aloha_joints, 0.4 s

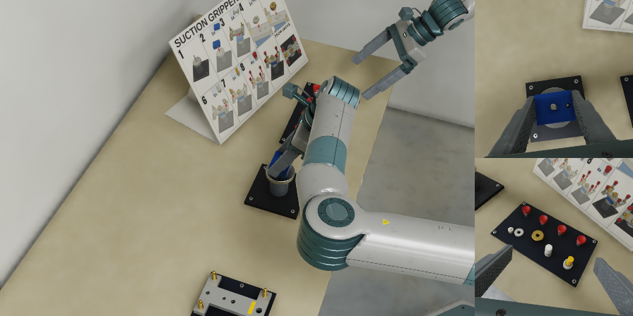R joints 82 81 -86 133 -116 51 35, 563 -343 984, 61 29 -74, 42 -91 -1, 128. L joints 94 17 -93 100 -112 84 85, 676 1 970, 43 0 -90, 0 -100 0, 55. Torso joints 683. Base. Camera 428 942 2062, 23 -63 -75, -94 -35 1
[1.634, 0.296, -1.632, 1.749, -1.960, 1.469, 1.486, 0.43, 1.439, 1.420, -1.497, 2.320, -2.025, 0.894, 0.619, 1.00, 0.683, 0.000, 0.000, 0.000]

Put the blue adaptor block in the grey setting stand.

[1.619, 0.297, -1.640, 1.751, -1.979, 1.459, 1.490, 0.36, 1.439, 1.420, -1.497, 2.320, -2.025, 0.894, 0.619, 1.00, 0.683, 0.000, 0.000, 0.000]
